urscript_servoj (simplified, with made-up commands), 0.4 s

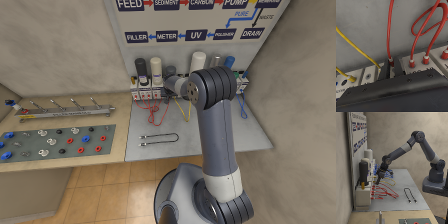R joints -42 48 72 -8 40 20, 520 395 82, 31 17 -94, -47 88 0, 13. Torso joints 503. Base. Head 23 54. Camera 8 183 678, 54 23 -81, 39 -92 0
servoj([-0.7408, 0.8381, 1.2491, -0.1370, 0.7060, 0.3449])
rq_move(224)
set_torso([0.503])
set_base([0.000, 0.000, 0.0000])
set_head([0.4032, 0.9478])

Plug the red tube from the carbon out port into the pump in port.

servoj([-0.7400, 0.8409, 1.2397, -0.1359, 0.7125, 0.3429])
rq_move(255)
set_head([0.4005, 0.9459])
